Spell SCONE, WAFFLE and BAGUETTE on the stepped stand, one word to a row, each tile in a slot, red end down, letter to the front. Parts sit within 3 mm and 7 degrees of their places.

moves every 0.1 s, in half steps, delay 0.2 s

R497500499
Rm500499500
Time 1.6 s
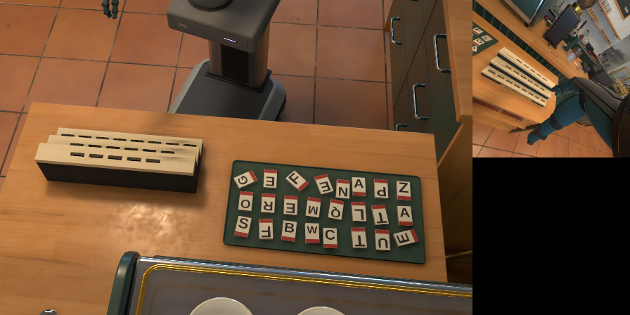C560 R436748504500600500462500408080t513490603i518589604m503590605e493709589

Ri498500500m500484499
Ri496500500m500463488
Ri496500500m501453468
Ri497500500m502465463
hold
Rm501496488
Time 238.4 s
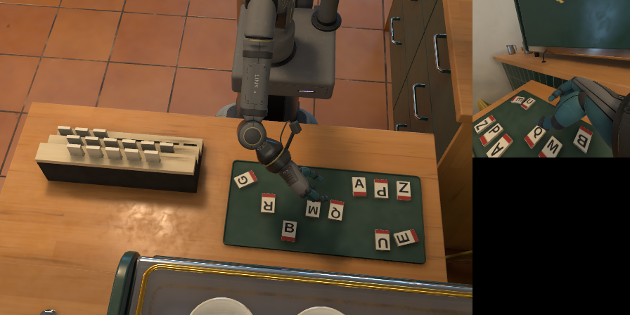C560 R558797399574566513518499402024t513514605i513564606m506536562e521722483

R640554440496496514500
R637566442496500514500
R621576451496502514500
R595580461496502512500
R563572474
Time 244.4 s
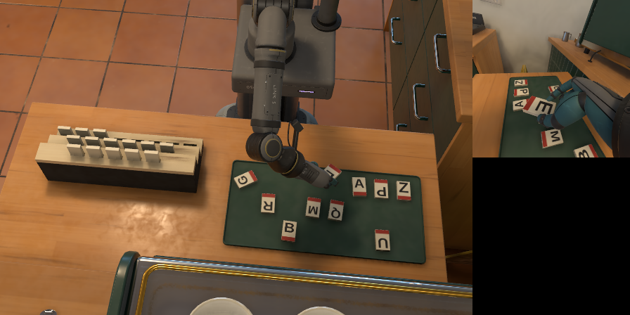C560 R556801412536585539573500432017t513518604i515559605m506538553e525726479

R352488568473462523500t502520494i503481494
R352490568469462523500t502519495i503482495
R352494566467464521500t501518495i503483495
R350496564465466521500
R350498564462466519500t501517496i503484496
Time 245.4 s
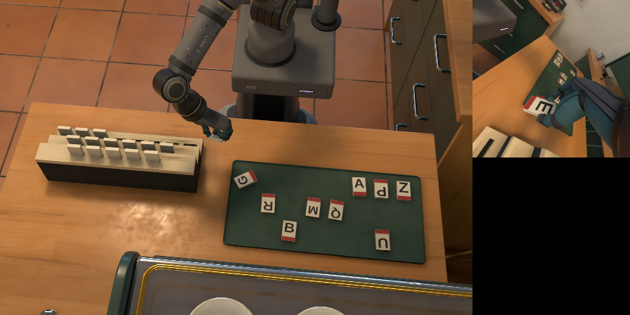C560 R490798440494600499597505477017t514518604i514559605m506538553e512716496

R353514552448480513500t501517496i502483495
R355518550446484511500t501515496i502485496e422534518
R357524544446488513500t500513497i501487497e413544520
R361532540442494512500t501515496i502485496
R367538534442496512500t501518496i502483495
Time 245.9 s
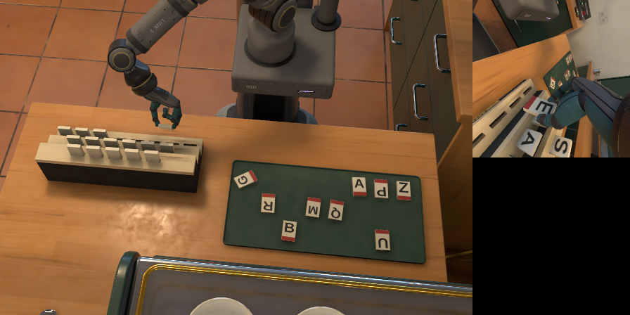C560 R457801450489591461599508490017t514518604i513559605m506538553e499721499

R387546523448498511500t502520495i503481494
R412550514458498509500t501520495
R448546503474498507500
R474536499
R492522496496500502500t501517496i501484496
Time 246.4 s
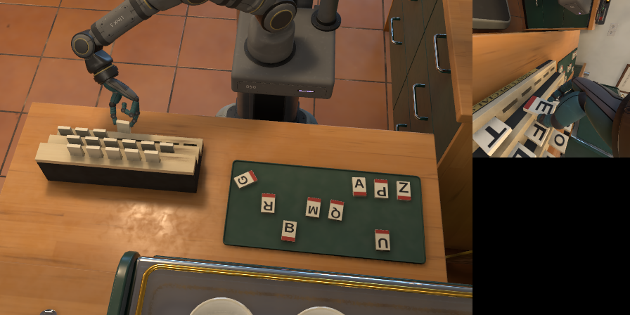C560 R430808456485568429599512490017t514518604i513559605m506538553e479736505

Rt501510498i501490498
R500502498t501508498i501492498
hold
hold
Rt500511498i501490498
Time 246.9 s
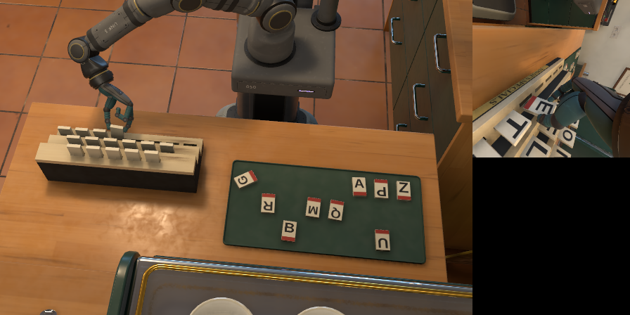C560 R426813456484564425599513490018t514518604i513560605m506538553e476741505

Rt500513497i501488497
Rt500514497i501487497
Rt501514497i501486497
hold
hold
hold
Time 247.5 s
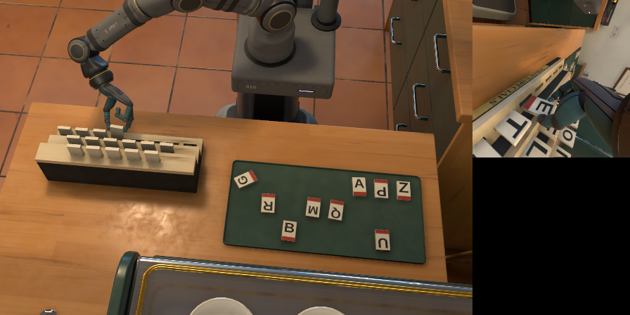C560 R426813456484564425599513490018t513518604i513559605m506538553e476741505

Rt501512498i502488497
hold
R502500498i502489497
Rt501511498
Rt500511498i501490498
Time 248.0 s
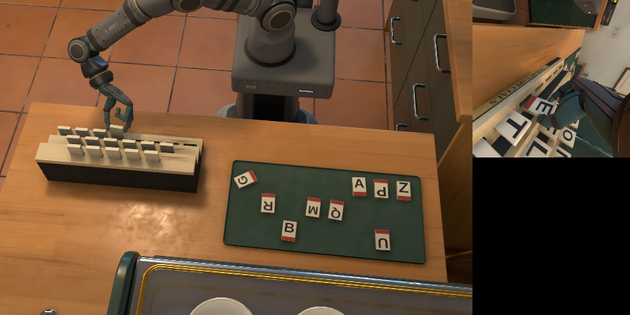C560 R426813456484564425599513490018t514518604i512559605m506538553e476741505

hold
hold
hold
R502502498
R502504498502500502500i502489498
R502506498
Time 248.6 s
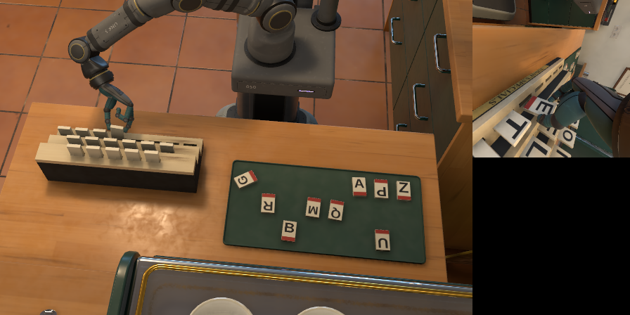C560 R427813456484564425599513490018t513518604i512560605m506538553e476741505

R502506498t500510498i502490498
R502506500
R504508500500498500500
R504508500
R504508498
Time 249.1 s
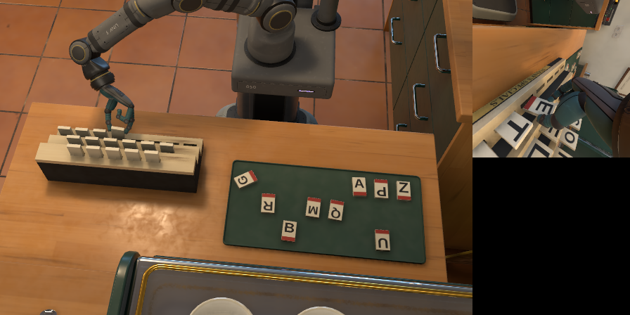C560 R427814455483564425599514490018t513518604i513560605m506538553e476741505

R502508498500500496500
R498508498500500492500
R494510500500500488500
R492510500498500486500
R494510500498500486500
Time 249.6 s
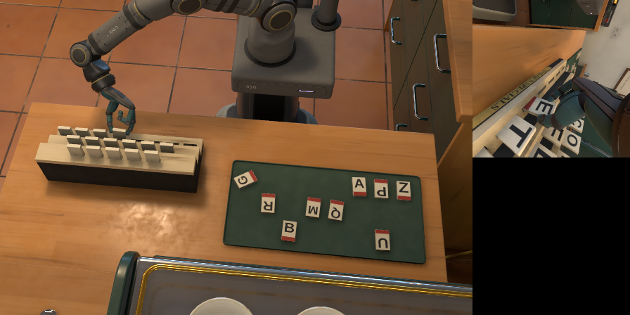C560 R427817455485565425599512491018t513518604i513560605m506538553e475742504

R496508500498502488500
R496506500
R498504500500500496500
hold
hold
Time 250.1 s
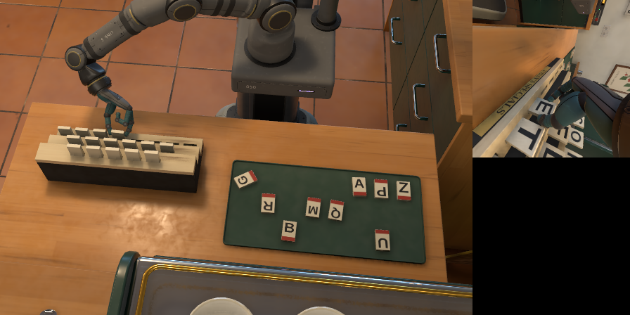C560 R426819456491565424599503490018t513518604i513560605m506538553e472748505

hold
Rt501508499i501492498
Rt500503499i500497499
Rt500499500i500501500
Rt500499500i500501500
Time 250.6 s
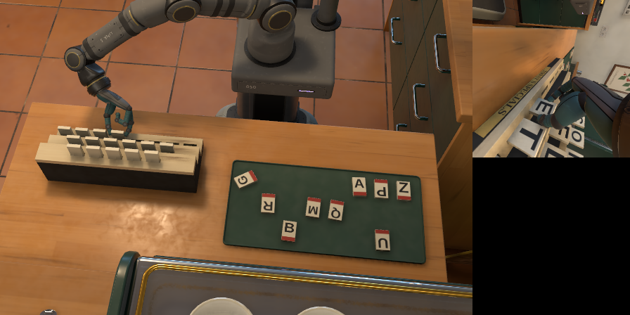C560 R426819456492565424600502491018t513518604i513560605m506538553e471749505

Rt500498500i500502500
Rt500498500i500502500
Rt500497500i500503500
hold
hold
hold
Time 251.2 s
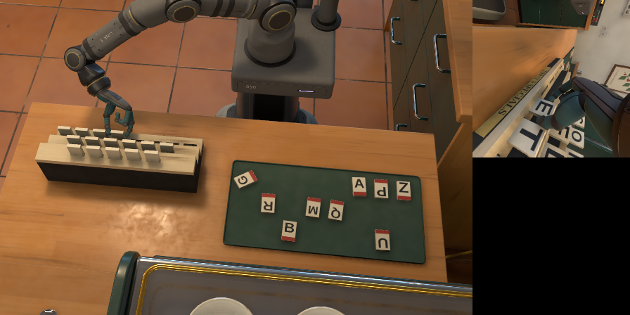C560 R426819456492565424600502491023t513515604i513563605m506538553e471749505

hold
R502498506
R504494514t500499500
R515488530506500500500
R527480545514500498500i500501500m500500501
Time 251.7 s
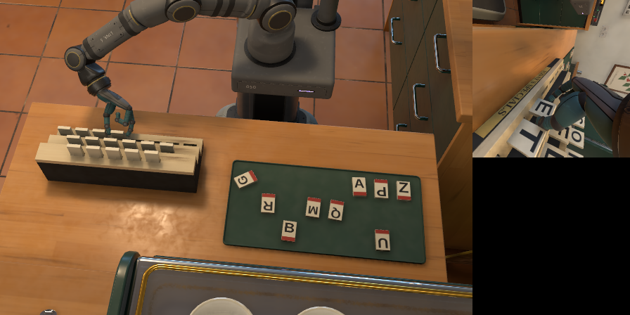C560 R426819456492565424600502491025t513514604i513564605m506538553e471749505

R551474551530500497500t500501500m500499505
R575472550548500495500m500498506
R601474533564500492500m500499506
R617476519572500490500m500500505e589418470
R628480499576500490500e591430468
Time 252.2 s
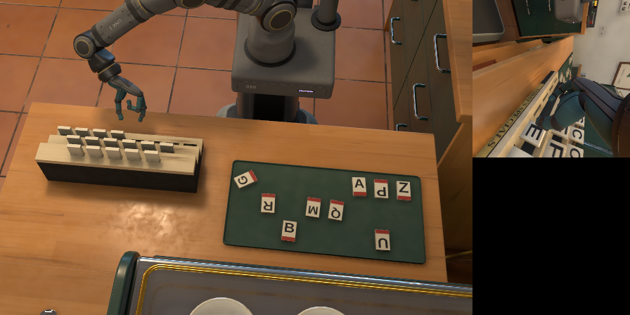C560 R436815466493579439600502491024t513514604i513565605m506536558e478737505

R636484484574500492500
R639486468570500492500
R643490458566500492500m500500501
R643492446558500492500
R642494438552500493500
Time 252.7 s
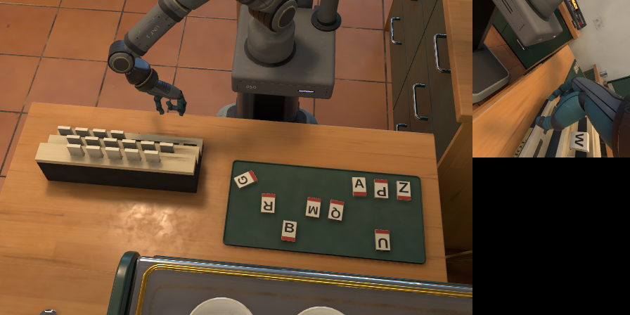C560 R465812466498599488600501490024t513514604i513565605m506536562e497722498

R642496430542510493500
R640498426536522493500
R634500422524542493500
R626502423516560496500
R612502425508574496500
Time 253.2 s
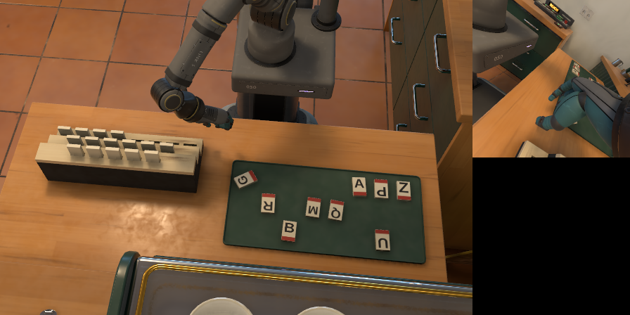C560 R496811453503597522599500483024t513514604i513565605m506536562e510720491

R598502429502580498500
R582502436498584498500
R572500440498586500500
R564502442498586500500
R561502444498586500500
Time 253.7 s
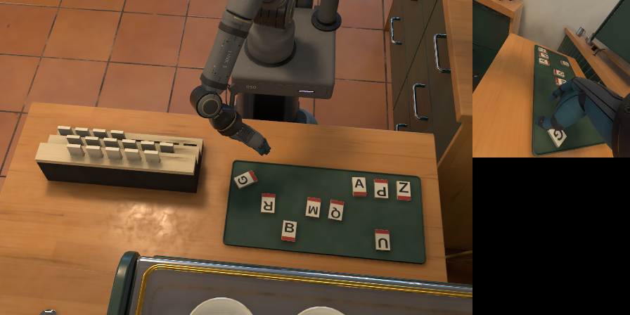C560 R520811438518596521575501434024t513514604i513565605m506536562e519717493

R555504447498586500500
R551504449498586500500
R543504453498580500500
R537502457498572500500
R529502465500562500500
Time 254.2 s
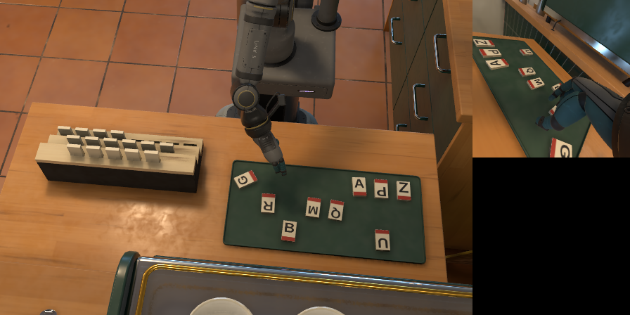C560 R533812425527596506520500402024t513514604i513565605m506536562e525712500

R525502469500554500500
R519502475500548500500
R519504477500544500500
R517504478500542500500
R519502475500544500500
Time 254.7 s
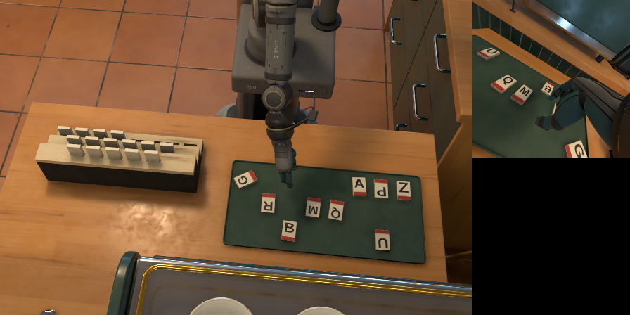C560 R540813418527596494477500403024t513514604i513565605m506536562e530712501

R521500471500548500500
R525500465500556500500
R527502459498566502500
R529504455498574502500
R531506455498580502500e608574483
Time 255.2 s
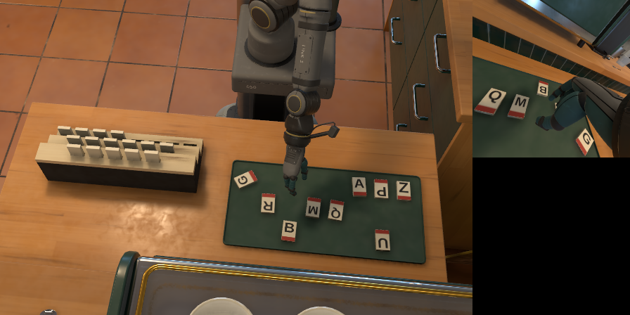C560 R544814412523596485443501418024t513514604i513565605m506536562e549716499

R531508453498582500500
R531512453498582500500
R527516451500582500500
R521520451500580500500
R515522456500570500500
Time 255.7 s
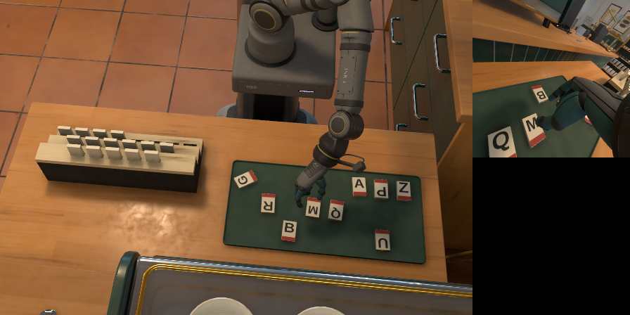C560 R550816401510596474406500465024t513514604i513565605m506536562e570731494

R511524464500554500500
R507524476500532500500
R504522484
R500514492500504500500
hold
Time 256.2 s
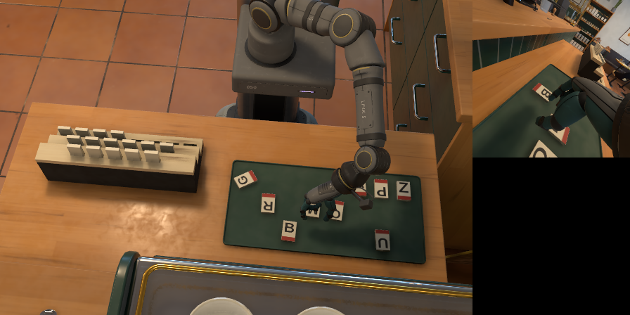C560 R553821393497596472400500508024t513514604i513565605m506536562e573750481

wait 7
R498498500
hold
R496498500
hold
hold
hold
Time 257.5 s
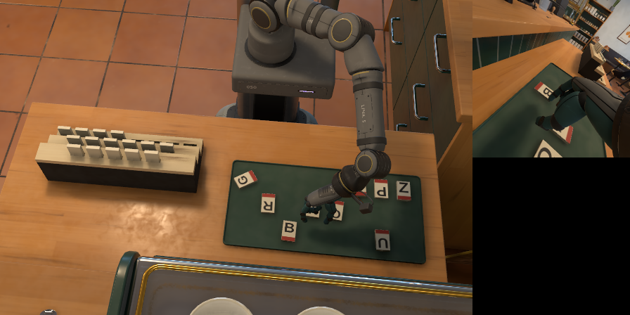C560 R553822392497596473400500509024t513514604i513565605m506536562e573752479

hold
B500504500
B500516500
B500531500
R506500500 B500545500
B500555500
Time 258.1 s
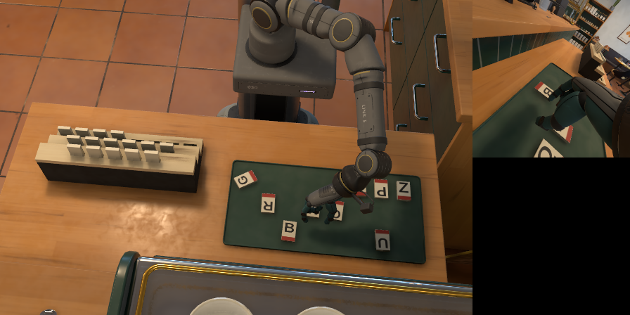C560 R554822392497596472400500509024t513514604i513565605m506536562e575752479

B501559500
B501557500
B500551501
B500541501
B500527500
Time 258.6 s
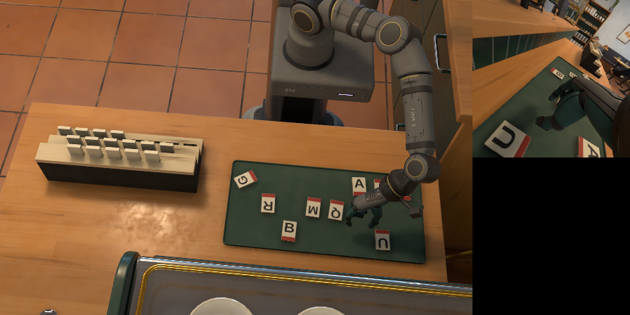C560 R584822389497596473400500509024t513514604i513565605m506536562e603752476

B500512500
hold
hold
hold
hold
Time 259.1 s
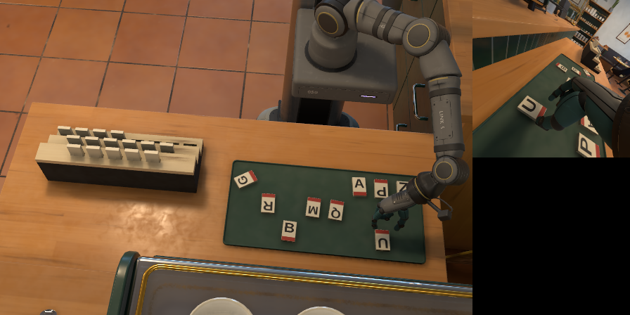C560 R596822387497596473400500509024t513514604i513565605m506536562e615752474

hold
hold
R498506490t500498500i500502500
R495512478
R493522466i500501500
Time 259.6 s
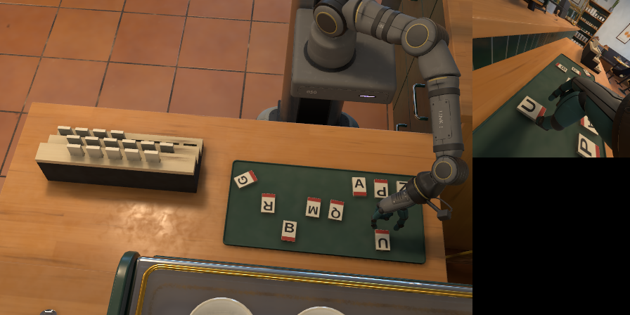C560 R596822387497596473400500509024t513514604i513565605m506536562e615752474

R491526462500498498500
R493528468
R495526478
R498522490
R498516496
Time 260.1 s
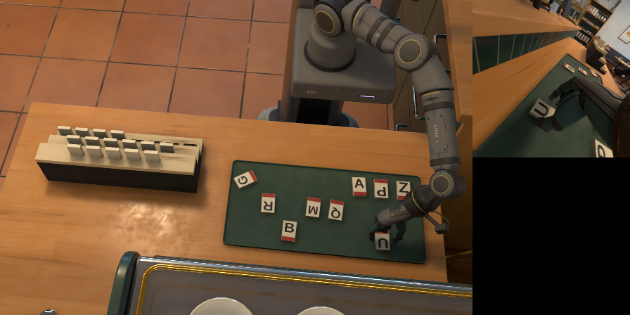C560 R595827381498596473400500508027t513512604i513567605m506536562e611759469

hold
hold
R498500500
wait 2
Rt500505500i500495500
hold
Rt500505500i500495500
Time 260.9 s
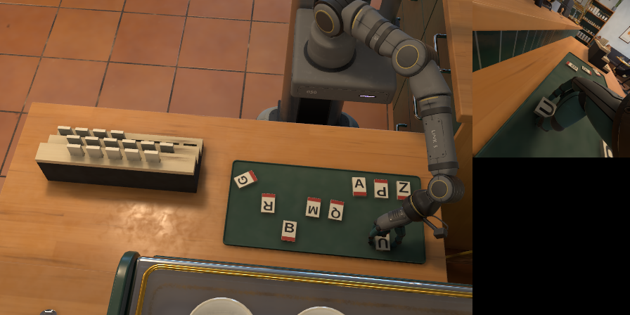C560 R595830380498596472400500508026t513512604i513567605m506536562e610762467

Rt500504500i500495500
Rt500504500i500495500
Rt499501500i500498500
Rt500512497i501487497m500500499
Rt502525492i504474491m500500497
Rt503532488i505468487
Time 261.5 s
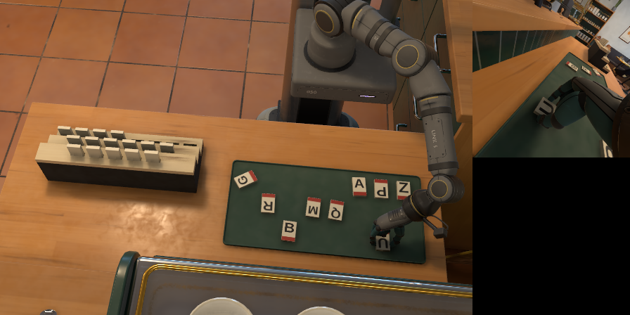C560 R595830380498596472400500508019t513517605i513561606m506536562e610762467

Rt502524492i503475491m500500497
R498496500t501516496i500483495m500500497
R498488500500502500500t501510498i501489497
R500472504500508500500t501509498i502490498m500500497
R502454510500520500500t501509498i502491498
